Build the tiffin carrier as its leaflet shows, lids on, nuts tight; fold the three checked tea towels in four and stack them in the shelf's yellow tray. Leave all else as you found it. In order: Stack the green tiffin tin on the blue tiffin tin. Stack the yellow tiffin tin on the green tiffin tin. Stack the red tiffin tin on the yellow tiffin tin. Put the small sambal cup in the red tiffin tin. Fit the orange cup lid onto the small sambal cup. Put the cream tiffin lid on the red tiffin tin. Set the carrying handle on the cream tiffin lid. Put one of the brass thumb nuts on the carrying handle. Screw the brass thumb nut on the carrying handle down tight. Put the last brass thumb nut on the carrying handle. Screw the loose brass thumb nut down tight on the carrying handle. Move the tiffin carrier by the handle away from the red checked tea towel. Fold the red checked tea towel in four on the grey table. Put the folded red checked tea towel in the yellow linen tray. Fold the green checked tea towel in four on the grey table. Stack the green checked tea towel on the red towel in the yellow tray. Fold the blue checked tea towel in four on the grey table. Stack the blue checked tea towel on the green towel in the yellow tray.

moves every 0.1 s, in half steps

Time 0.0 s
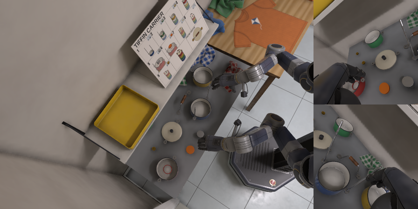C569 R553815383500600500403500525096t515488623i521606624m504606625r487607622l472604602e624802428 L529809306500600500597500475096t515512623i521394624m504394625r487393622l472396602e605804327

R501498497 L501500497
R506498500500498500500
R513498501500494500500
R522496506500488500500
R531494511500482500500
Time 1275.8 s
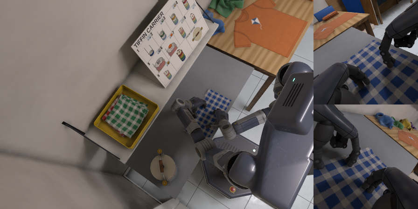C569 R543867355482598507511495599053t515513624i524581625m507581625r490540566l479539560e622811350 L520867371519597486425505434053t515487624i524419625m507419626r490460566l479460559e521801298

hold
Lt500501500
hold
hold
Rt500505500i500495500m500495500 Lt500495500i500505500m500505500
hold
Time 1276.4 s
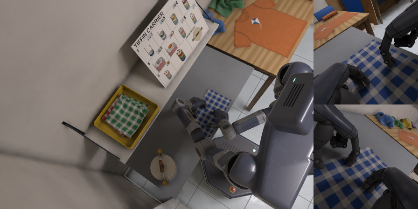C569 R543867355482598507511495599050t515514624i524579625m507578625r490540566l479539560e622811350 L520867371518597486425505434050t516486624i524421625m507421626r490460566l479460559e521801298

Ri500495500m500495500 Li500505500m500505500
Rt500504500i500496500m500495500 Lt499496500i500505500m500505500
Rt500504500i500495500m500495500 Lt499496500i500505500m500506500
Rm500495500 Li500505500m500506500
Rt500504500i500496500m500495500 Lt499496500i500505500m500506500
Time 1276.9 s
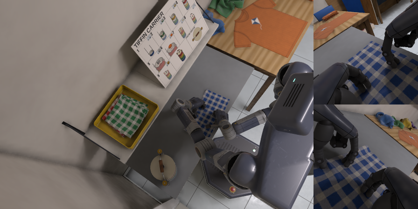C569 R543867355482598507511495599039t516518624i524572625m507571625r490540566l479539560e622811350 L520867371519597486425505434039t516482624i524428625m507428626r490460566l479460559e521801298

Rt499504500i500496500m500495500 Lt499496500i500505500m500506500
Ri500496500m500495500 Lt499496500i500505500m500506500
Rt499504500i500496500m500495500 Lt499495500i500505500m500506500
Rt499504500i500496500m500495500 Lt499495500i500505500m500506500
Rt500504500i500496500m500495500 Lt499495500i500505500m500506500
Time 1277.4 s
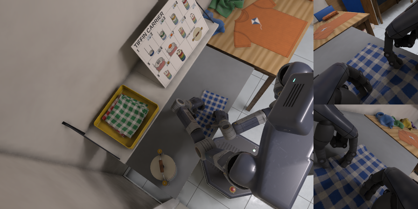C569 R543867355482598507511495599027t515523624i524566625m507563625r490540566l479539560e622811350 L520867371519597486425505434024t515476624i524437625m507438626r490460566l479460559e521801298

Rt500504500i500496500m500495500 Lt500495500i500505500m500506500
Rt500504500i500496500m500494500 Lt500495500i500505500m499506500
Rt499504500i500496500m500494500 Lt500495500i500505500m499506500
Rt499505500i500496500m500494499 Lt499494500i500505500m500506500
Rt499505500i500496500m500494499 Lt499494500i500506500m500506500
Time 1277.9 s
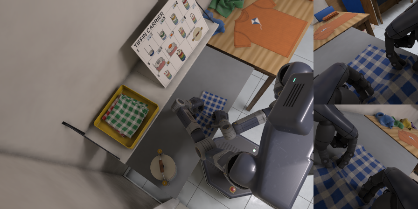C569 R543867355482598507511495599016t515527624i524560625m507557626r490540566l479539560e622811350 L520867371519597486425505435012t516471625i524444626m506445626r490460566l479460559e521801298

Rt500505500i500495500m500494499 Lt499494500i500506500m500506500
Rt500505500i500495500m499494500 Lt500493499i499506499m500501499
Rt500505500i500495500m499494500 Lt500492499i499506498
Rt500505500i500495500m499494500 Lt500492499
Rt500506500i500495500m500499499 Lt500493498i499503499m499504499r500500499
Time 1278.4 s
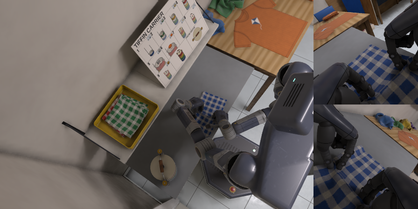C569 R543867355482598508511494599004t516533625i524553626m506551627r490540566l479539560e622811350 L520867371519597486425505434005t515466625i525448626m507445626r490460566l479460559e521801298

Rt500506500i500494500 Lt501485495i497507498m499509497r500500497l500500499
Rt499507500i499494499 Lt502478492i496511496m499513495l500500497
Rt499508499 Lt502476491i496513495m499513494r500500497
Ri499497499 Lr500500497
R503504498t500513496i498494498m499493497r500500499l500500499 Lt502476491i497513495r500500497l501499498
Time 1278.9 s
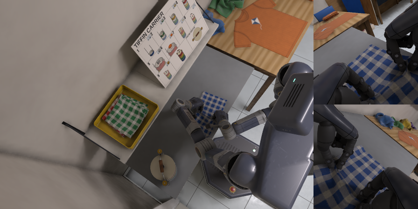C569 R543867355482598508511494599001t516536626i525551626m507554626r490540566l479539560e622811350 L520867371519597486425505434001t515465625i523449626m508449625r490460562l478460556e521801298

Rt501520492i496489496m499490495r500500497l500500497 Lr500500497l501499498
Rt502526489i495487494m498487493 Lr500500497l501499498
Rr500500497 Lt502475490m497511494l500500498
Ri496487495r500500497l501500498 Lr500499497l500500498
Rl501501498 L502506499l500500498
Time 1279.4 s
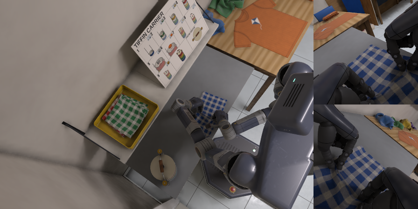C569 R543867355481598508511494599000t514538625i522551626m503552625r490540562l479539556e622811350 L520867371519597486425505434000t515465625i524450626m503451625r490459558l479459553e521801298

R505506497r500500497l501501498 Ll500499498
Rr500500497l500500498 Lr500499499
Rl500500498 L499508498
Rr500501498l500500498 Lr500499499
Rl500501498 Lr500499499
Rr499501498 L501508497501500502500
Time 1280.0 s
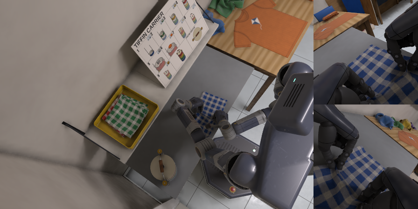C569 R543867355481598508511494599000t514538625i522550626m503552625r491541558l479541552e622811350 L520867371519597486425505435000t515465625i524450626m503452624r490458556l478458551e521801298

R505508497r499501499 Lr499499499
Rl500501499
Rr500502499 L499510498
hold
hold
L501510497
hold
R505510497
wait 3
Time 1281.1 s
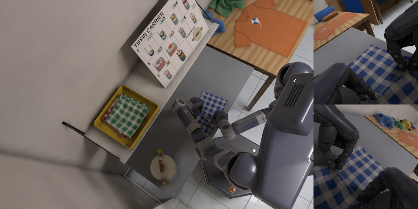C569 R543867355481598508511494599000t514538625i522550626m503552625r490543556l478542551e622811350 L520867371519597486425505434000t515465625i524450626m503452624r489457556l478458551e521801298

hold
R503504498 L501506497
R503498498499498498500 L501498497
R503492501 L501494497500498500500
R503486501 L502488496
R500484500500498500500 L502484496
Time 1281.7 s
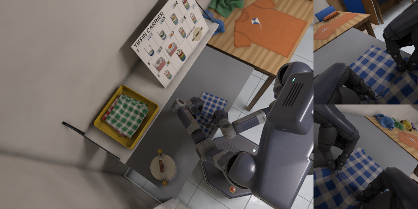C569 R543865355482598507510495599000t514538625i522550626m503552625r490543556l478542551e623811350 L520865371519597486425505434000t515464625i524451625m503453624r489457556l478458551e521802296

R500482500 L502480496501498502500
R503478501500496500500 L501476494500494500500t502476491
R503474501500492500500 L501474494500492500500
R504472502501490502500 L501474494500492500500
R504472502501490502500 L502472492500490500500
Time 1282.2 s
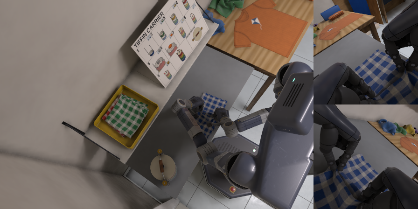C569 R543858356481598506504494600000t514538625i522550626m503551625r490543556l478542551e626810349 L520858370519597488429505429000t515464625i524451625m503453624r489457556l478458551e523804293

R507472503500490500500 L502472492500490500500
R507472503500490500500 L502472492500490500500
R506474501500488500500 L502472492500488500500
R506474501500488500500 L502474492500486500500
R507476503500488500500 L502476492500486500500
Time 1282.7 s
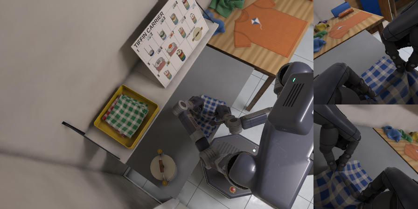C569 R544851357481598504493495600000t514538625i522550626m503551625r490543556l478542551e631808348 L520851368521597490438505422000t515464625i524450625m503453624r489457556l478458551e526807288

R507476503501488502500 L501476490500488500500
R507478503500488500500 L502476492500488500500
R506478501500486500500 L502478492499488498500
R507478503500486500500 L502478492499488498500
R505478504500488500500 L501478490500488500500
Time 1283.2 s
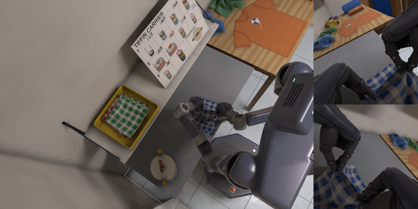C569 R546845358481598501480495598000t514538625i522550626m503551625r490543556l478542551e637805347 L520845366522597492448505415000t515464625i524450625m503453624r489457556l478458551e529808284

R506480501500490500500 L502480492500488500500
R506482501501490502500 L503484493500490500500
L501490494
hold
hold
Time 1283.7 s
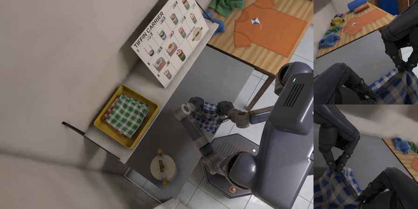C569 R546842358480598500475495597000t514538625i522550626m503551625r490543556l478542551e640804347 L521842365523597494453505412000t515464625i524450625m503453624r489457556l478458551e531809282

L500500500
hold
R502498499
hold
R502496499500496500500 L502496496501496502500
R501492502500494500500 L501490494500492500500
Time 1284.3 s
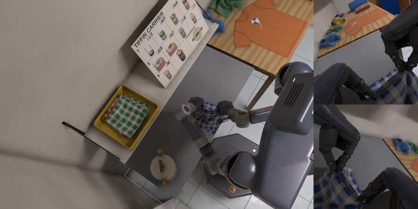C569 R546841359480598500473495596000t514538625i522550626m503551625r490543556l478542551e640804347 L520841365522597494454505411000t515464625i524450625m503453624r489457556l478458551e531810281

R501488502500492500500 L500486493500490500500
R501486502500490500500 L499484491500488500500
R502486503500488500500 L501484490500488500500
R501486502500488500500 L502484492500488500500
R501486502500490500500 L500484493500488500500
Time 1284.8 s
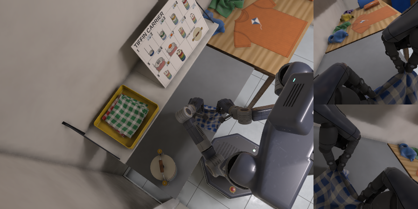C569 R546838359481598498464495593000t514538625i522550626m503551625r490543556l478542551e643802347 L520837363523597497465505407000t515464625i524450625m503453624r489457556l478458551e533811278

R501486504502490499500 L500484493500488500500
R501486504502488499500 L500484493500488500500
R501486502500488500500 L501484490500488500500
R501484502500490500500 L501484490500488500500
R501486502500490500500 L502484492500488500500
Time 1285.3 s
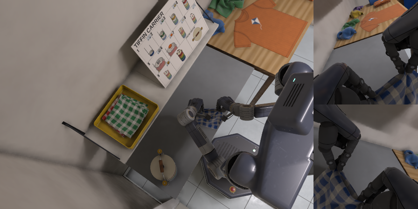C569 R546834361481598496455495589000t514538625i522550626m503551625r490543556l478542551e645801347 L520833361523597499476505403000t515464625i524450625m503453624r489457556l478458551e536811276

R501486504501490502500e508496509 L500484493500488500500
R501486504501488502500 L499486491500486500500
R501486504500488500500 L497486492500486500500
R499486503500490500500 L499484491500488500500
R498486504498490501500m502489495 L497484492501486502500
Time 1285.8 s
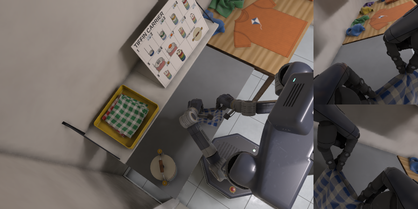C569 R545830362481598494446494584000t514538625i522550626m503551625r490543556l478542551e646800348 L519829359523597503488505401000t515464625i524450625m503453624r489457556l478458551e538812273

R497486507498488501500 L498486494501486502500
R496486505501486502500 L497486495502486499500
R494486506501488502500 L496486493502484499500
R494486509499488503500 L496488493501484502500
R492486510499486503500 L496488493501486502500
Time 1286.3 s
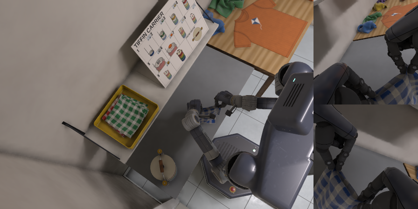C569 R544827365481598491436494576000t515538625i522550626m507552626r490543556l478542551e647800348 L518825358522597507503507400000t515464625i524450625m503453624r489457556l478458551e541812271

R491486508499486503500 L497486495503486501500
R491486508499488503500 L494486494502484499500
R491486508499488503500 L496488493500484500500
R489486509499486503500 L496488493501486502500
R489488509499486503500 L497488495503486501500
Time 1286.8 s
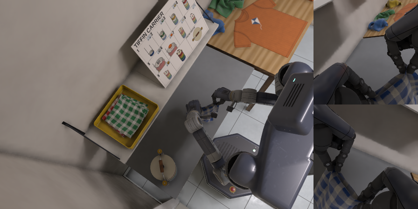C569 R541823367480597488427493567000t515538625i522550626m507552626r490543556l478542551e645801348 L516822357520597512517508402000t515463625i524450625m503453624r489457556l478458551e543813269

R491488508499488503500 L496488493503484501500
R491488508501488502500 L496490493500484500500
R490488507499486503500 L497490492500486500500
R488490508499486503500 L497492492501486502500
R488492508499488503500 L497492492503484501500
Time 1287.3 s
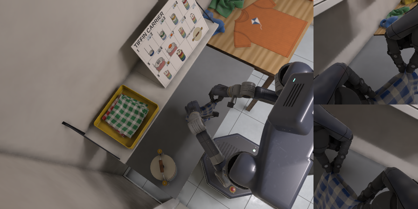C569 R537820370479597485419492558000t515538625i522550626m507552626r490543556l478542551e641804348 L514820356518597516531509405000t515463625i524450625m503453624r489457556l478458551e545813267

R487492506499488503500 L497494492503484501500
R486492504499486503500 L497494492501486502500
R486492504499486503500 L497494492501486502500
R486494504498488504500 L497492492501484502500
R486494504498488504500 L497494492501484502500
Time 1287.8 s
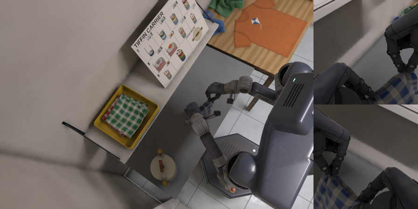C569 R533819371479596481413490547000t515538625i522550626m507552626r490543556l478542551e634807348 L513818354515597519545511411000t515463625i524451625m503453624r489457556l478458551e547813264

R488494503499486503500 L497494492503486501500
R486492504499486503500 L497494492503486501500
R486492504499488503500 L497494492501484502500
R486494504499488503500 L497494492500484500500
R486494504498486504500 L498494494503484501500
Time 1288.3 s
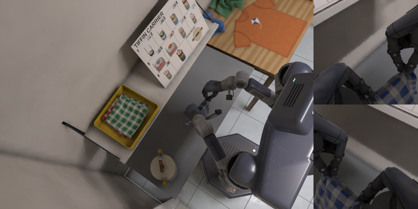C569 R529817373479595478408488537000t515538625i522550626m507552626r490543556l478542551e626810349 L512817353512597522556512418000t515463625i524451625m503453624r489457556l478458551e549813261

R486492504498486504500 L498494494503486501500
R486494504498488501500 L497492492501486502500
R489494505498490501500 L497494492501486502500
R492494503499490503500 L498496494500488500500
R496496501 L501498497500494500500
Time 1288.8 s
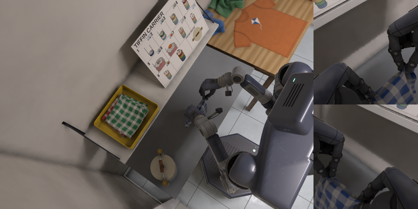C569 R525816374479594474404486526000t515538625i522550626m507552626r490543556l478542551e618812349 L510816352508597525566514427000t515463625i524451625m503453624r489457556l478458551e550812259

hold
hold
hold
hold
hold
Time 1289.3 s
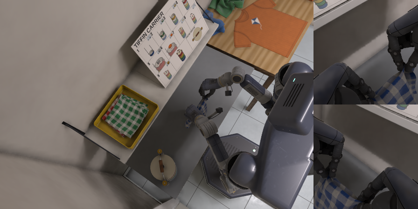C569 R525816374479594474404486526000t515538625i522550626m507552626r490543556l478542551e617812349 L510816352508596525566514427000t515463625i524451625m503453624r489457556l478458551e550812259

hold
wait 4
R502502499496500501500 L501498497
R502504499492502503500 L501496497
R502506499492504503500 L502494499
R501506497491504501500 L502494499498500501500
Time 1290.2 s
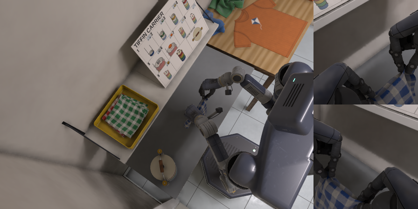C569 R525817374478593470405486529000t515538625i522550626m507552626r490543556l478542551e618811349 L510815352507597525566514427000t515463625i524451625m503453624r489457556l478458551e550812260

R501506497489502502500 L502496499
R499508498489502502500 L502496499
R499508498489504502500 L502496499
R502506499491504504500 L502494499499498503500
R502506499491502504500
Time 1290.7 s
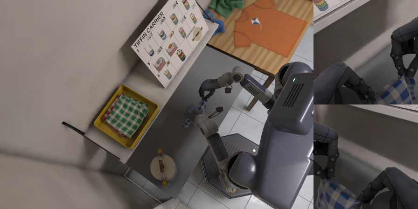C569 R525819374474588461406487532000t515538625i522550626m507552626r490543556l478542551e620811348 L510814352506597524567514427000t515463625i524451625m503453624r489457556l478458551e549813261

R501506497489502502500 L503494498
R501506497489504502500
R499506498491504504500 L502496499
R501508497491502504500 L502496499498500501500
R501508497492504503500 L502494499
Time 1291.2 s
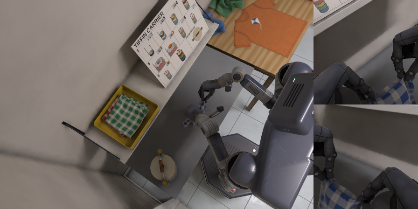C569 R524821373471584454408488536000t515538625i522550626m507552626r490543556l478542551e622811347 L510813352505597523567514427000t515463625i524451625m503453624r489457556l478458551e549813261

R501506497489504502500
R499506496489502502500 L501496497
R499506496491502504500 L501496497
R499506496491504504500 L499494498498498501500
R499508496491504504500 L502494499
